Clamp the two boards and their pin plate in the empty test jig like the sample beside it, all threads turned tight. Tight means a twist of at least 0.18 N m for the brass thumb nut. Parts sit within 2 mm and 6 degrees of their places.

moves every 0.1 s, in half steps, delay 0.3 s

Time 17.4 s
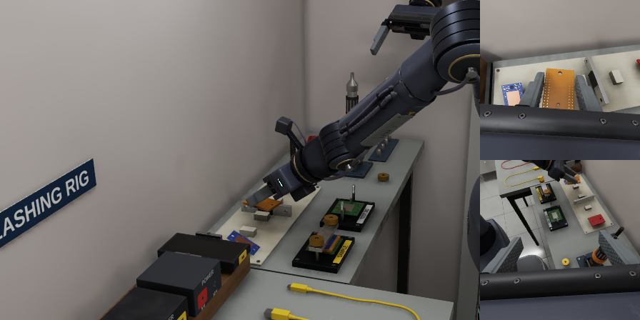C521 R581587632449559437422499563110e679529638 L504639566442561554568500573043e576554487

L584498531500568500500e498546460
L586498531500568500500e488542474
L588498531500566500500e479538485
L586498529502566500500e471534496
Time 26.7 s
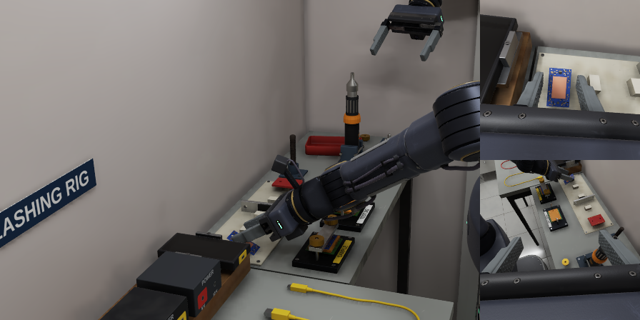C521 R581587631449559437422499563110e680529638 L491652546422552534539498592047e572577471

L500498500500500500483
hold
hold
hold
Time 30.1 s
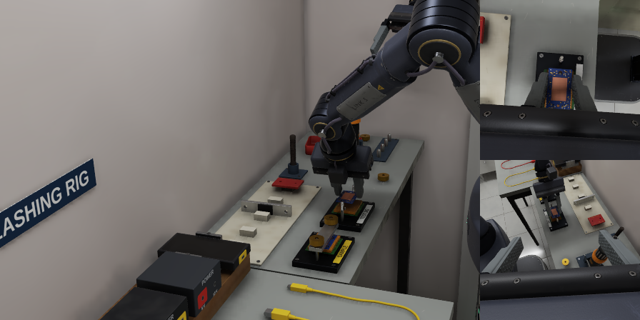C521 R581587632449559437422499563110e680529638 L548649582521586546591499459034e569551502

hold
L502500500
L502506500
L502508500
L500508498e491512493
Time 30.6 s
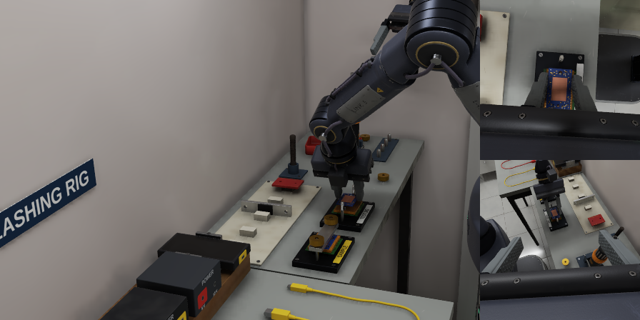C521 R581587632449559437422499563110e680529638 L548649582521586546592499460034e569551502

L500506498e491512493
L502502500e496504499
Le500500500
hold
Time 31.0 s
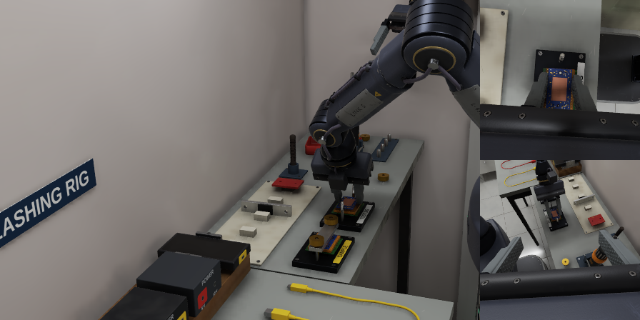C521 R581587632449559437422499563110e680529638 L548651582521586546592499460034e567553501

hold
L502500500502500500513
hold
hold
hold
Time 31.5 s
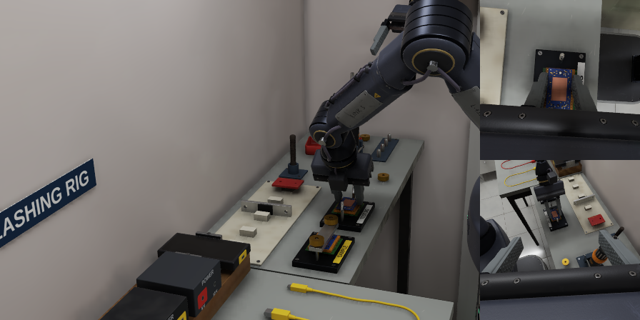C521 R581587632449559437422499563110e680529638 L548651582521586547592499460034e567553501

hold
hold
L502494500
L500488500
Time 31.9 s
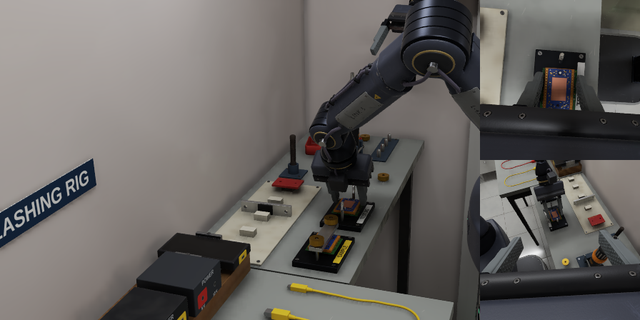C521 R581587632449559437422499563110e680529638 L548651582521586547591499460047e567553501

L500474500
L500460500500496500479
L492452503498488500500
L483454509498478500500
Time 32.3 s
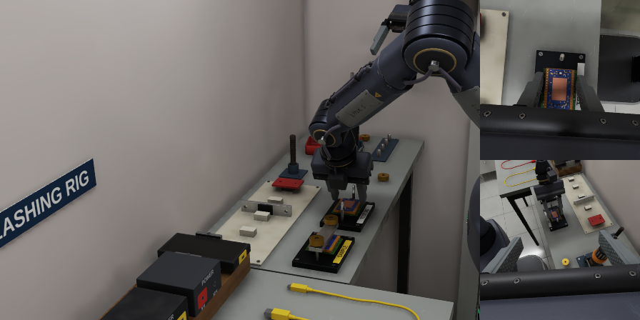C521 R581587632449559437422499563110e680529638 L548649582521586547592499460047e569552501

L468464515496460501500
L454480517496444503500
L448490518494436503500
L448494516494434501500
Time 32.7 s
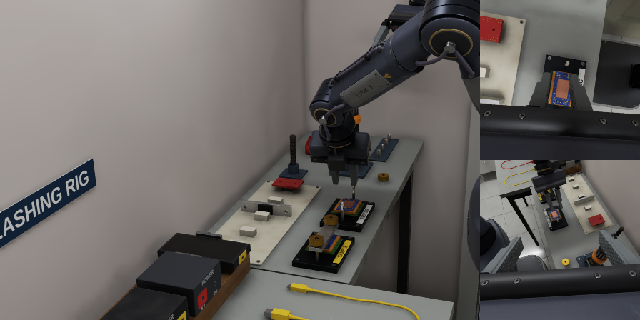C521 R581587632449559437422499563110e680529638 L544640584512587549597499477026e575545503

L449496510492436499500
L452498503491440497500
L457500497490444498500
L462502492489446496500
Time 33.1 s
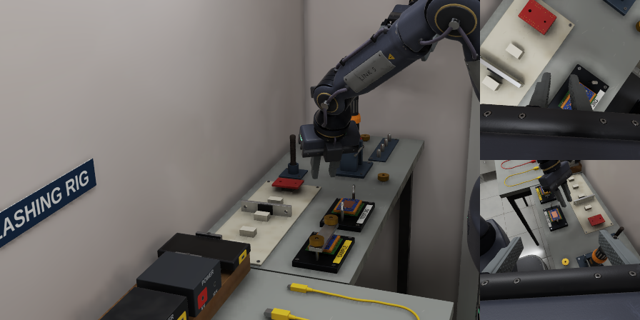C521 R581587632449559437422499563110e679529638 L532638587489589544597499525026e578540512

L466502491491452495500e507488558
L472504492491458493500e515484572
L474502492491460493500e522484592
L472502490493456491500e529488607
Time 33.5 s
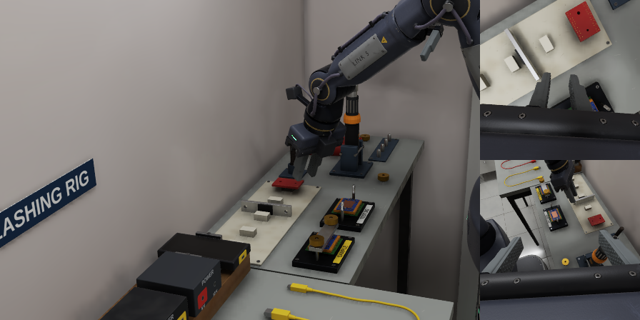C521 R581587632449559437422499563110e680529638 L523639586477592531579500561026e580537523

L468502489493454491500e528498617
L468504489493456493500e520510612
L474510488493462493500e511518595
L482516487495474495500e500520563
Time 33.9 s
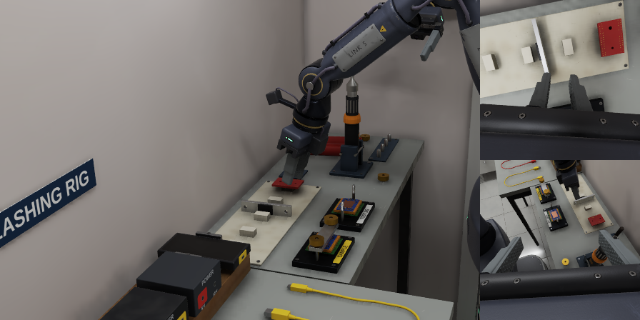C521 R581587632449559437422499563110e680529638 L517640584476595517556499583026e585535545

L490518487497486496500e493516535
L496514490500494498500e495510521
L499506496500498500500e500506512
hold
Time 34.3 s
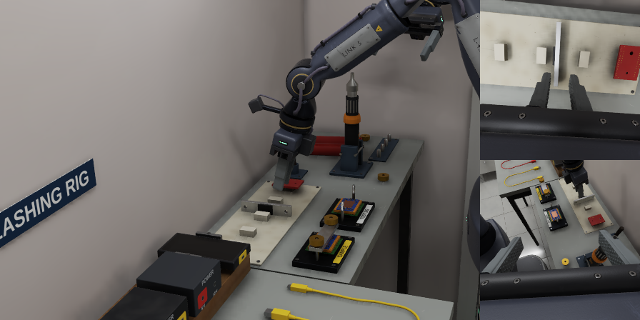C521 R581587632449559437422499563110e680529638 L512643582477597509537500593026e586539560

hold
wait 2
L502500498
hold
hold
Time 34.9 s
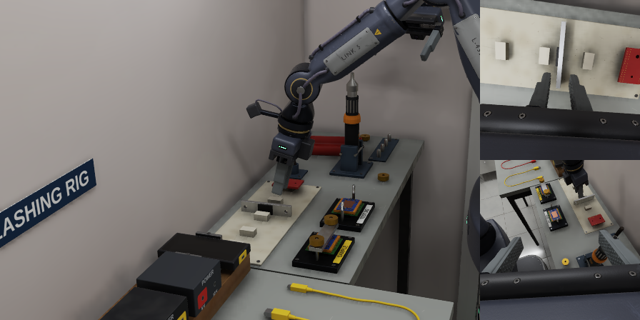C521 R581587632449559437422499563110e680529637 L512644582478597509536500593026e586540561

L500500498
L500504498
L502510498e498506512
L502522498e496512525
L502534500e490518530
L502538500e488520528
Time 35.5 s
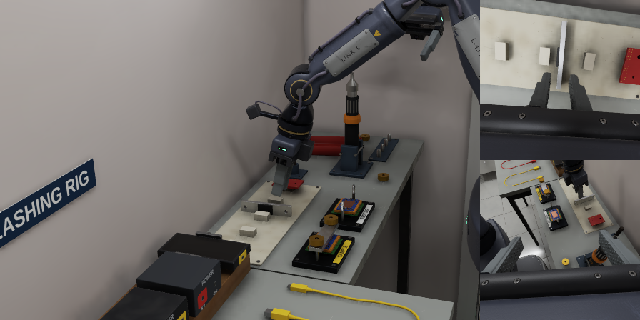C521 R581587632449559437422499563110e680529637 L512646582478597509536500593026e585540562

L502532498e490520526
L502518498e495514521
L500510500e498510514
Le499504506
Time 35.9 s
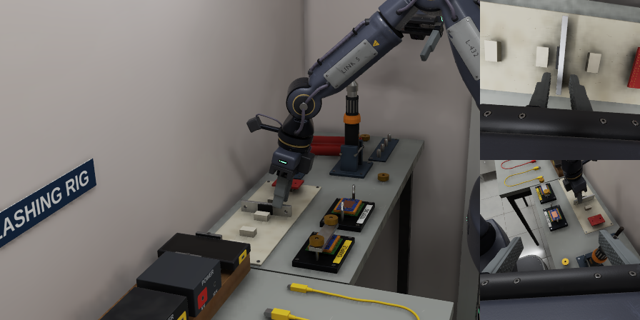C521 R581587632449559437422499563110e680529638 L512653582478597509536500593026e583544568

hold
L502498498
L502498498500500500474
hold
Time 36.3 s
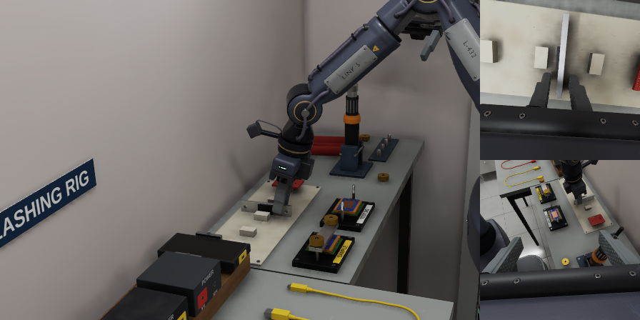C521 R581587632449559437422499563110e680529637 L512654582477597509536500593026e583545570

hold
hold
hold
hold
hold
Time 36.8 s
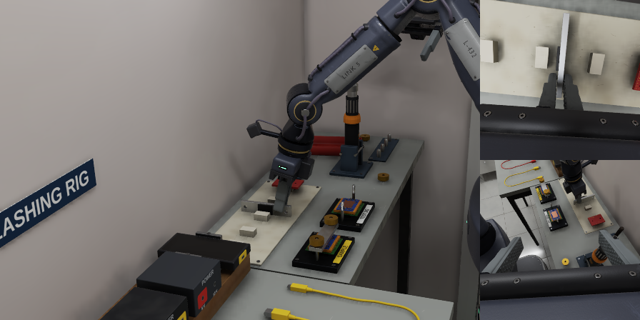C521 R581587632449559437422499563110e680529638 L512654582478597509536500593008e583545570

hold
L502496500
L502494500502500500500e503502504
L504492499511500494500e496498488
L508492501522502488500e479490459
L512492500534502485500
L514494502540502482500
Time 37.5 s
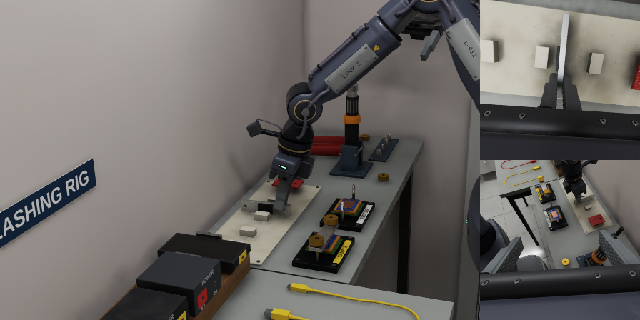C521 R581588632449559437422499563110e680530637 L512654582479597512536497593007e583545569

L512494502544502481500
L513494504546502481500
L514498502546500483500
L514502502546500483500e450526425
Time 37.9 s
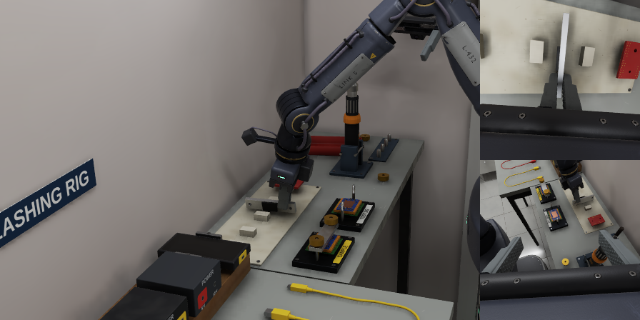C521 R581587632449559437422499563110e680529637 L515653582493592539535466587007e574543552

L512504502544500485500
L510502500542500485500
L508504499531500489500
L504506499517500495500
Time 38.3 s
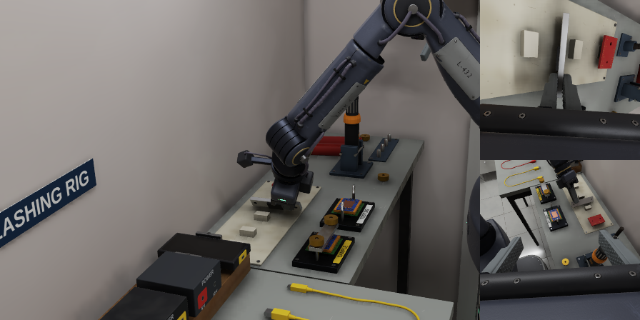C521 R581587632449559437422499563110e680529637 L517653583504574567529435570007e564548537

L504504499
L504502499
hold
L502500500
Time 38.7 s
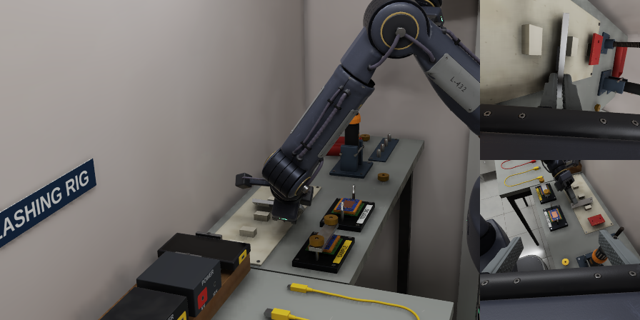C521 R581587632449559437422499563110e680529637 L518654583507562578525423559007e559553532

hold
hold
L502498500500500500510
L502498500500500500507
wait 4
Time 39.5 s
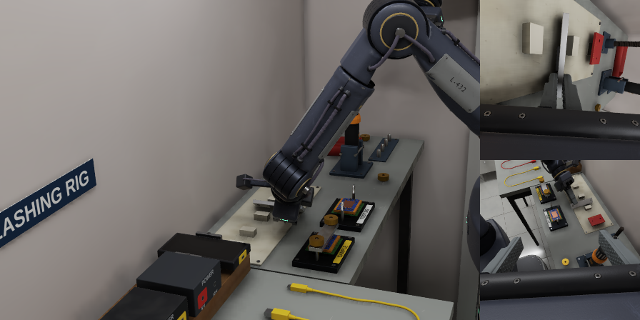C521 R581587632449559437422499563110e680529637 L518654583507563578525424559007e559553532

hold
L500500498
L499500496
L499498492
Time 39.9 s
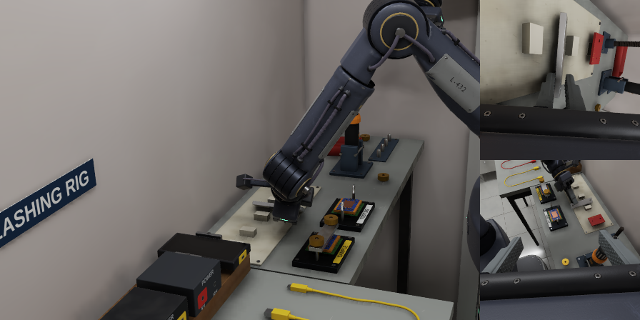C521 R581587632449559437422499563110e680529637 L518654583507563578525424559014e559553532

L496498488
L496498486
L496496486
L496488486
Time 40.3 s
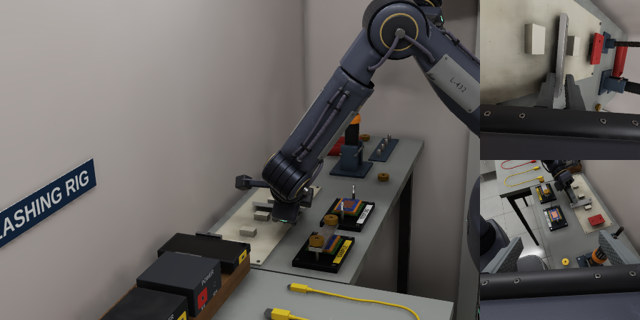C521 R581587632449559437422499563110e680529637 L517654582507563578525424559014e558554532

L496480490500500500517
L499474494495500507500
L500472500490500514500
L501478504479500523500
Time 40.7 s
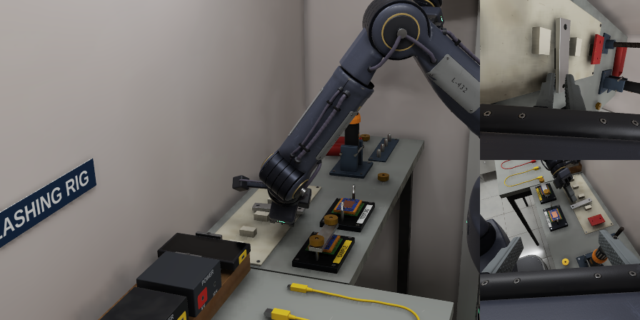C521 R581587632449559437422499563110e680529637 L516652579507563578525424559014e559553531

L499490506471498533500
L497496509470496539500
L497498509470494539500
L497496509470492539500
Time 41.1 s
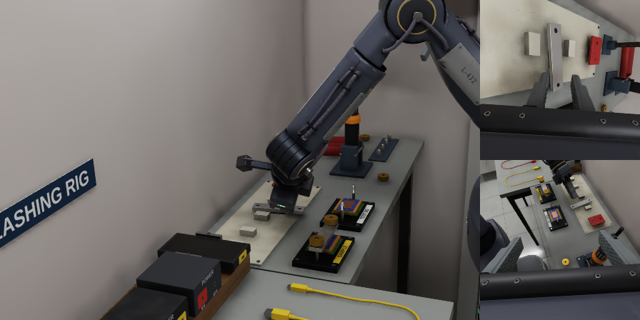C521 R581587632449559437422499563110e680529637 L516648580495573568537438570031e568545532

L497494509474490539500
L497494505482492529500
L498496500489494518500
L498496502492494515500
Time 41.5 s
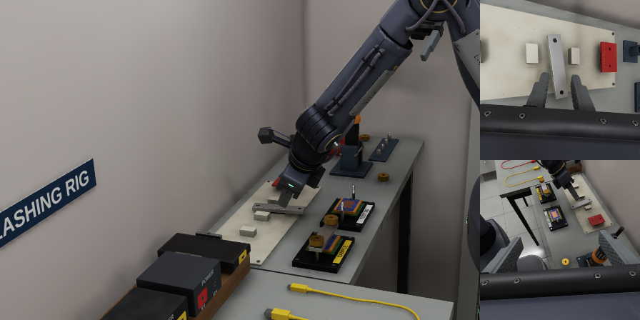C521 R581587632449559437422499563110e680529638 L515648582468581550547467582031e577538533

L500498502492494513500
L504502499490496512500
L502498502490494514500e471526434
L496492503488490524500
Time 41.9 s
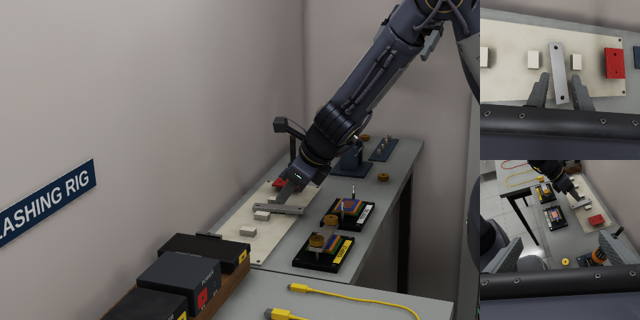C521 R581587632449559437422499563110e680529638 L515647582456579542546480586031e577538528

L495486505487486532500
L497488509492488526500
L499492506496494515500
L500496502497498507500
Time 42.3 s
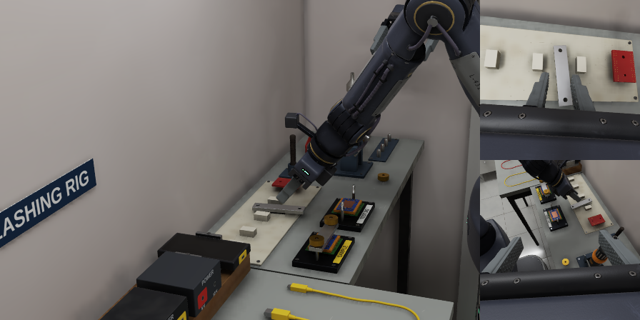C521 R581587631449559437422499563110e680529638 L514646583441574531542495591031e571544518

hold
hold
L504500499502498498505
L506500499504494497500
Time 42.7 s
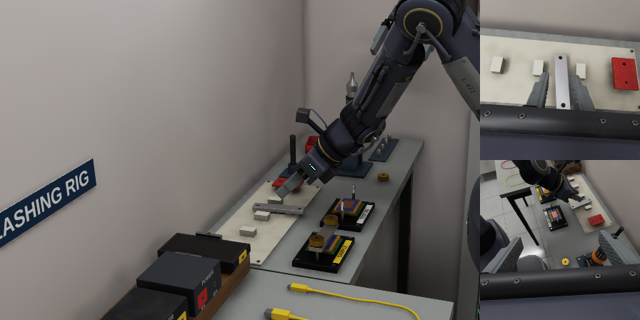C521 R581587632449559437422499563110e680529638 L514645584435571528539500592031e570544520

L508504501509488493500
L510510500513486490500
L501520504509488493500
L491530505505492495500
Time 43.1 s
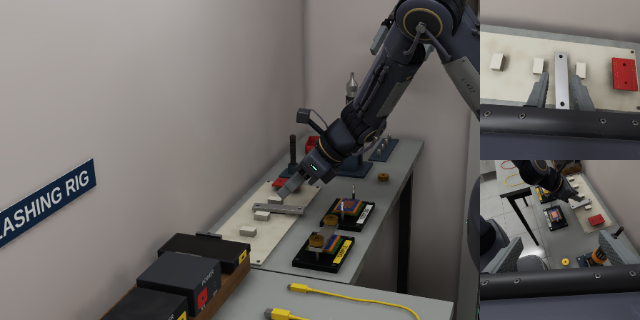C521 R581587632449559437422499563110e680529638 L515646584436572527535496594031e569545520

L485534508
L485530508
L491518505
L494508503
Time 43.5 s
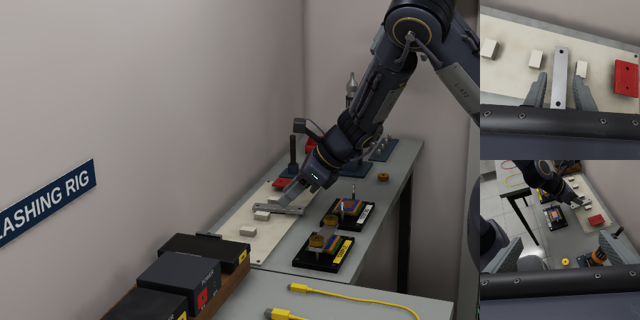C521 R581587632449559437422499563110e680529638 L513652585437573527528490595036e564549521

L498502500
hold
hold
L502500500500500500482
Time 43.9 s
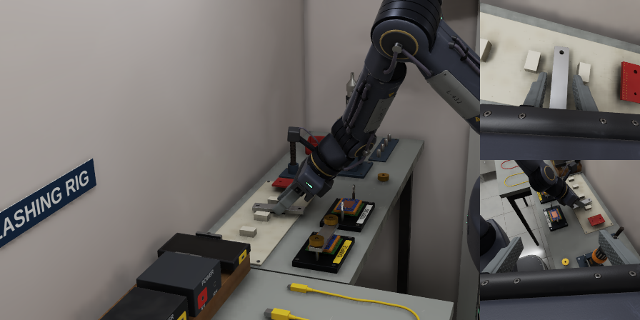C521 R581587632449559437422499563110e680529637 L511655586437573526528490595036e561552522

hold
L502498500
hold
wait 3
L502498500500500500494
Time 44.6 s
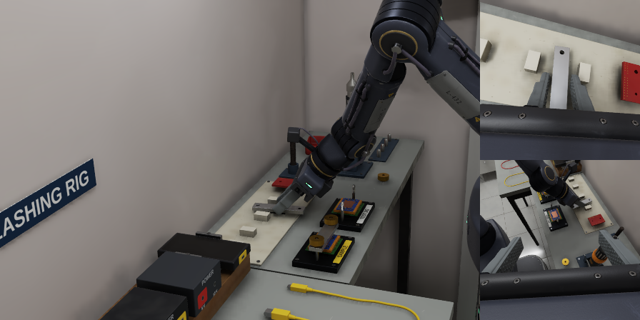C521 R581587632449559437422499563110e680529638 L511655586437573526528490595024e561552522

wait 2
L502494498
L502486498
L502468500
L502450500
L506440499500508502500
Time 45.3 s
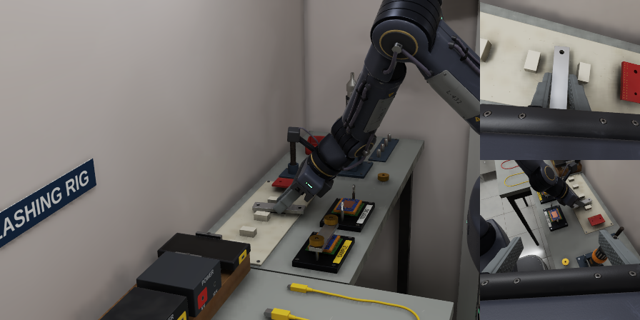C521 R581587632449559437422499563110e680529638 L511655586437573526529490595023e562551522

L512438498498516502500
L522454497498530502500
L532476497498546502500
L540490494498556502500
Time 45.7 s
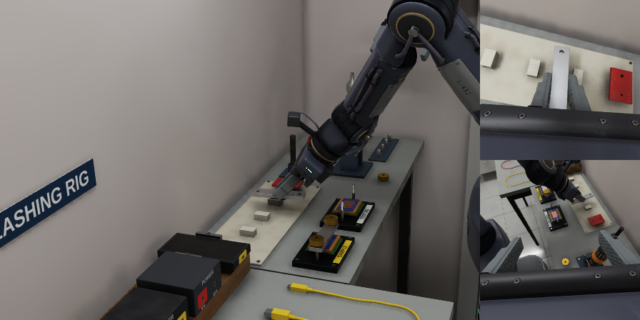C521 R581587632449559437422499563110e680529638 L512644586438573529532490594023e572543520

L544496495498560502500
L546500495498562502500
L547502493498564502500
L549500490501564504500
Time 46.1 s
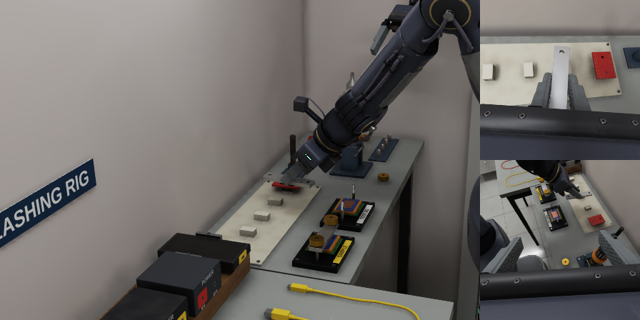C521 R581587632449559437422499563110e680529638 L519639585450572548563493577023e579540512

L549498490501564504500
L549498490501564504500
L551500490500562502500
L551500488502562502500
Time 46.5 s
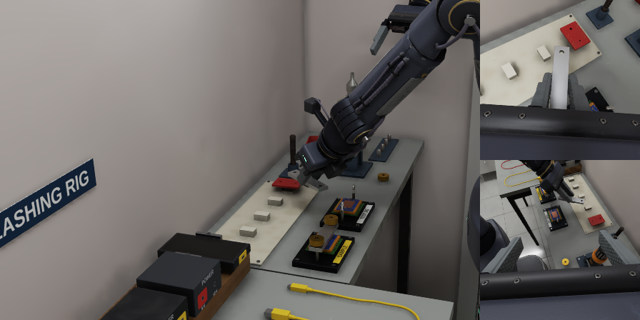C521 R581587632449559437422499563110e679529638 L529639583476572565592495539023e581541505

L548500486503562504500
L545504487503556504500
L539508490502548502500
L527512492500532500500
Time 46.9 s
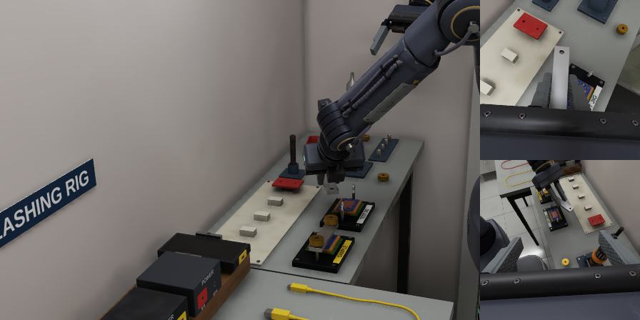C521 R581587632449559437422499563110e679529638 L540639581507571570600498492023e578543504

L515514496500518500500
L508510499
hold
L502500500
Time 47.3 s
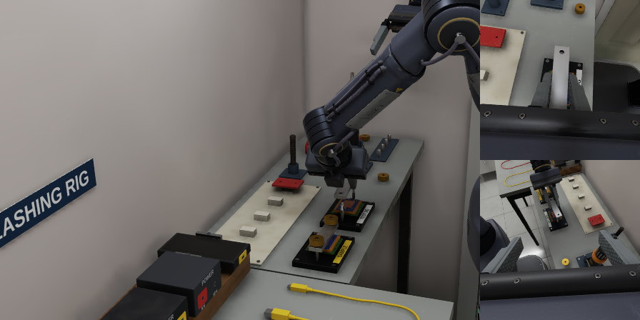C521 R581587632449559437422499563110e680529638 L546642579527571565593499463023e573546504

hold
hold
hold
L502502500
L502508500
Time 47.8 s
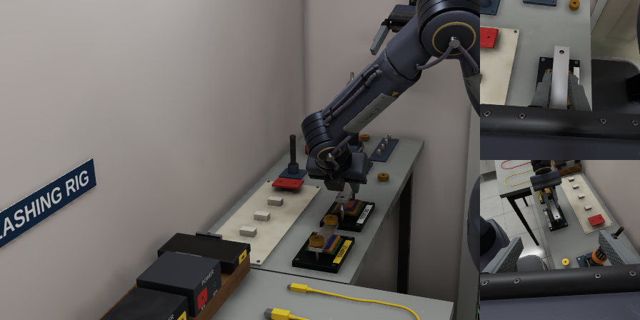C521 R581587632449559437422499563110e680529638 L547643579528571565592499461023e573547504

L502510500
L502508500
L502508500
L502510500
L500510500
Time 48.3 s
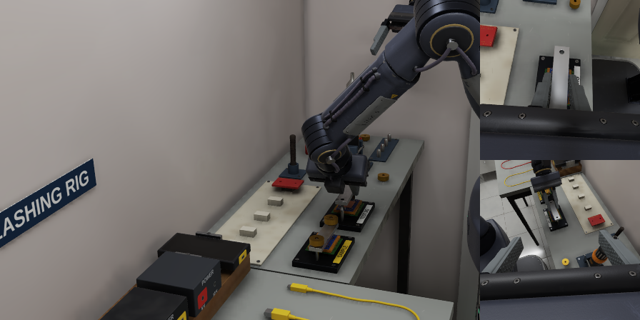C521 R581587632449559437422499563110e680529638 L547645579528571565592499461023e572548504

L500508500
L502508500
L502510500
L502510500
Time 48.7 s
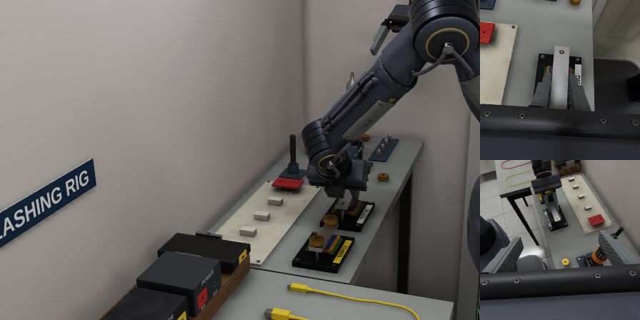C521 R581587632449559437422499563110e680529638 L547647579528571565592499461023e570549504

L502506500
L502504500
hold
L502498500
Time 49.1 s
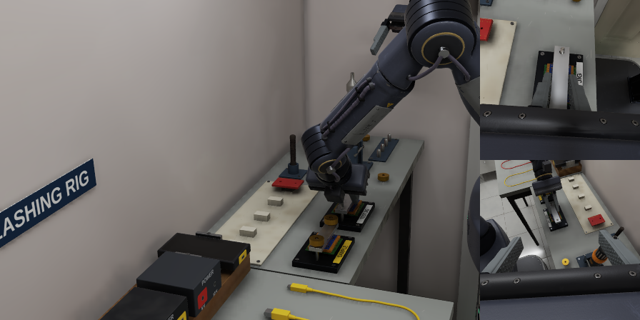C521 R581587632449559437422499563110e680529638 L547649579528570565592499461023e569550504

hold
L502498500
hold
hold
hold
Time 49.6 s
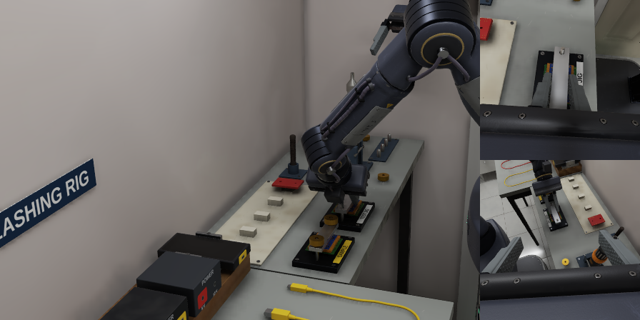C521 R581587632449559437422499563110e679529638 L547649579528571565592499461023e569550504

L502498500498500500513
hold
hold
hold
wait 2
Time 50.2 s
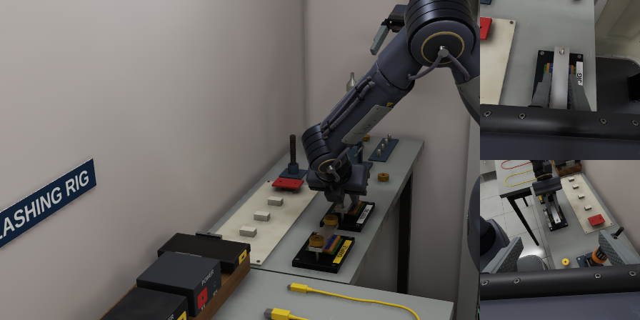C521 R581587632449559437422499563110e680529638 L547649579528571564592499461031e569550504

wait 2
R502494500 L502496500
R504486499500502500500 L502492500
R506468497498506502500 L502480500
R508448497497508505500 L502470502
R508428497495512505500 L508464511496504503500
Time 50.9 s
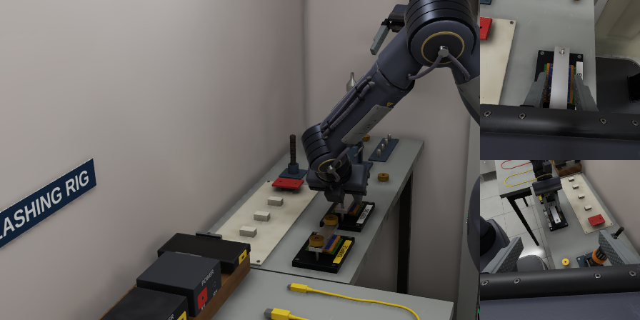C521 R581587632449559437422499563110e680529637 L547649579528571564592499461036e569549504

R510416496494514503500 L516466524491508505500
R510408498495514505500 L531476546479516511500
R510408498495514507500 L545488566472522515504
R510410498495514507500 L551498581467526519500
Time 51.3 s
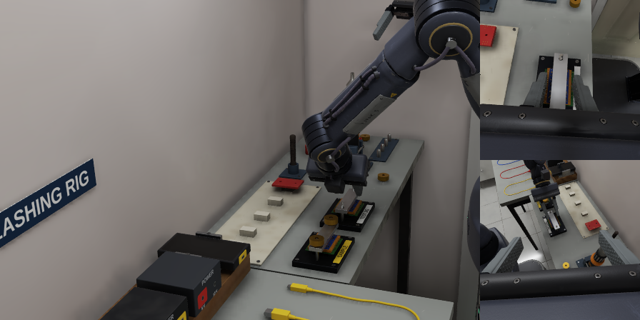C521 R582574631443556440427499569110e685530628 L548643580528573562591499459036e574545506

R510412496493514505500e513504464 L552502585465526524500
R510408496493516505500 L554502589466528526500
R510408496495516507500 L552502589466530528500
R512410496497514507500 L552502589468530529500
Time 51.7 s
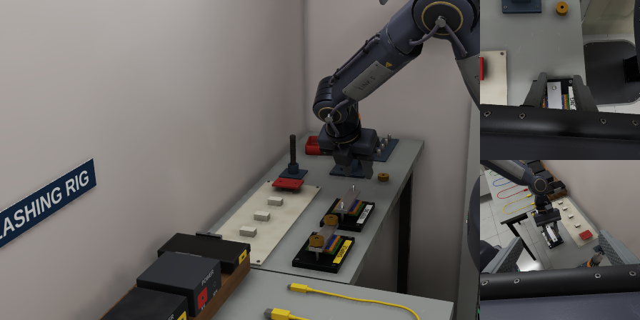C521 R584555630434551445435499576110e689531620 L557641595527587540583500444036e575540523

R512410496495514507500 L550500587472528531500
R512410496495514507500 L542506574478522526500
R510412496497514507500 L533514558483518521500e521514586
R507422495497512507500 L520524535490512514500e509516559
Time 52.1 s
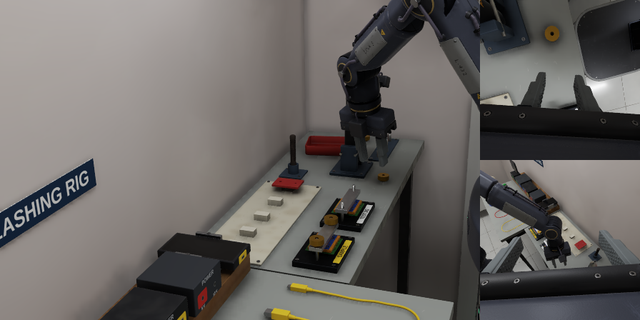C521 R586535630426547451444499583110e690532615 L568642614513598512569500428040e579539548

R505438495497510507500 L508530515497506507500e501514534
R503460495 L505530503e497512521
R504482497 L502526498500500500500e494510513
R502494498 L500518498
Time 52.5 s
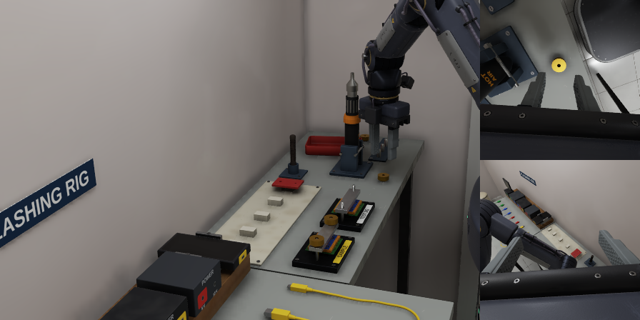C521 R588517630420542457453499588110e689532614 L574646625500600500560500420040e582542562

R502498498
R502498498500502500500 L502500498
hold
hold
